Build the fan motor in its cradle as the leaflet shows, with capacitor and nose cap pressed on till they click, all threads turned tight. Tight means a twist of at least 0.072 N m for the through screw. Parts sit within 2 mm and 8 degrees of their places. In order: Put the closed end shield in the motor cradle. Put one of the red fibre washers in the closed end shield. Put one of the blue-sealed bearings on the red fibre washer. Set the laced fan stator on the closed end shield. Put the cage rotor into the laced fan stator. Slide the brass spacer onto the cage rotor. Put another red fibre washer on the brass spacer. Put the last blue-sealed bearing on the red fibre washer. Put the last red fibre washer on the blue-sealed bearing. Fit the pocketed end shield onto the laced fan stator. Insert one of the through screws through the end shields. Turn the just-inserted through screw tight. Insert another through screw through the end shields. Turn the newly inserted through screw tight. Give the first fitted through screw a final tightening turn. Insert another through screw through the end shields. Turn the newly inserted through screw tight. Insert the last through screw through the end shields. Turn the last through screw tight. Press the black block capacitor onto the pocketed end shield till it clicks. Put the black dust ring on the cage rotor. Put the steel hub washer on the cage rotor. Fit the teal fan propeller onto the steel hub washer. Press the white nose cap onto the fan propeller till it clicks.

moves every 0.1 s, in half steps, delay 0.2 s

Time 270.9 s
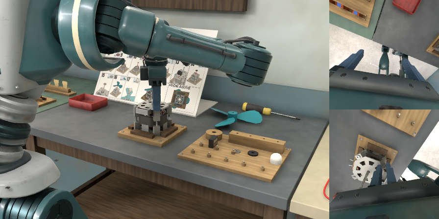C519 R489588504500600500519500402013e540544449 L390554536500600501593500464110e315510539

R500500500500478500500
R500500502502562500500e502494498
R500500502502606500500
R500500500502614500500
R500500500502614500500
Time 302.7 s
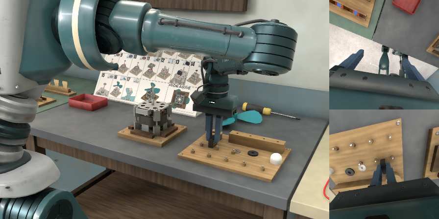C519 R529605489500600500412500547013e542530417 L390554536500600501593500464110e315510539

R445428521500450500500
R425428530500432500500e508520542
R412434533500420500500e510526563
R403442533500414502500e506536583
R401452535498410502500e500544602
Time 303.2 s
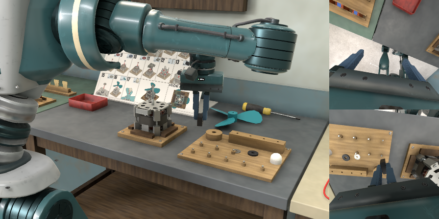C519 R517589492500600500401500514013e542531422 L390554536500600501593500464110e315510539

R401460537498410502500e493538613
R401470537500412500500e489518614
R408480532500418500500e487490605
R428498524500436500500e486490579
R449516518500456502500e488504549
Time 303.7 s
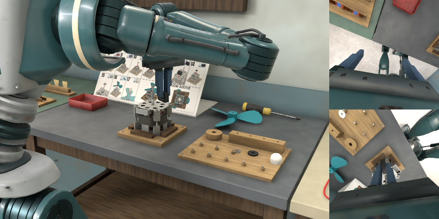C519 R491576501500600500422500437013e541539448 L390554537500600501593500464110e315510539

R474526509500478502500e492514521
R491524502
R500514500
R502506500502500500500
hold
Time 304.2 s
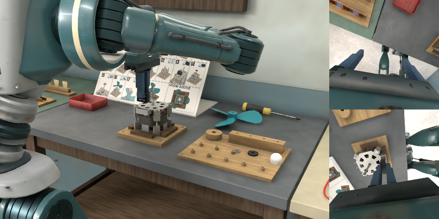C519 R479580505500600499449500414013e538540461 L390554536500600501593500464110e315510539

R500500500500500500500
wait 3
R500502500
R500506500
R498510500
R500510500
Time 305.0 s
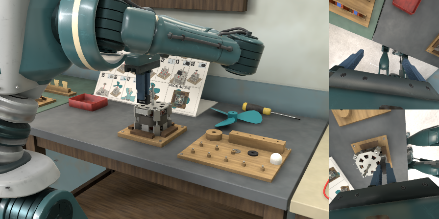C519 R479580505500600500449500414013e538540460 L390554536500600501593500464110e315510539

R500510500500498500500
R500510500
R500510500
R500510500
R500510500
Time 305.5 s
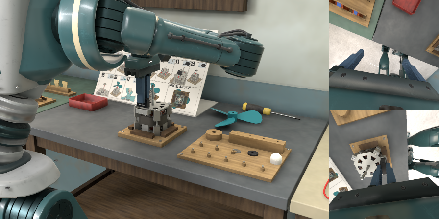C519 R479583505500600500450500414013e538541460 L390554536500600501593500464110e315510539

R500510500
R498510500
R498512500
R498514500
R498514500
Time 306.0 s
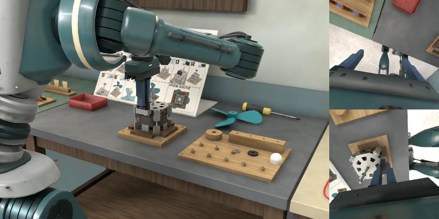C519 R479585505500600500450500414013e538542459 L390554536500600501593500464110e315510539

R498516500
R498520500
R498520500
R500500500500500500500
hold
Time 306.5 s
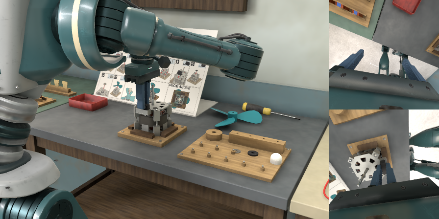C519 R479587505500600500450500414013e538543459 L390554536500600501593500464110e315510539

hold
hold
hold
hold
R498500500500500502500
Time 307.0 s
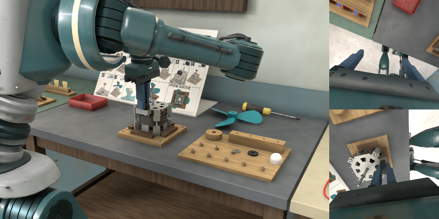C519 R479587505500600500450500414013e538543459 L390554536500600501593500464110e315510539

hold
R498498500
hold
hold
R498498500500500500510
R498498500500500500506
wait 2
